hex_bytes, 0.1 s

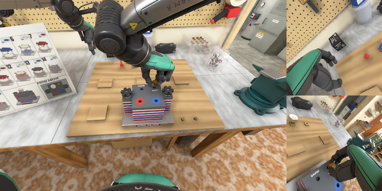R 39 249 280, 7 100 3, 83 -8 55, 10, tips 15 34 124, 24 61 126, 6 58 125, -10 43 57, -22 42 52. L -237 245 522, -1 100 0, 6 0 -100, 46, tips 15 -17 124, 24 -77 125, 6 -77 125, -10 -40 66, -21 -39 59. Base. Head 3 44. Camera 393, 0 75 66, 100 0 0

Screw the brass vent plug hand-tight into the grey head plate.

8027F58247D67E37FDFFF80080080080080080080080080080080080080080080080080080080080080086D800800800800800800800800800800800800800800800800800800800800
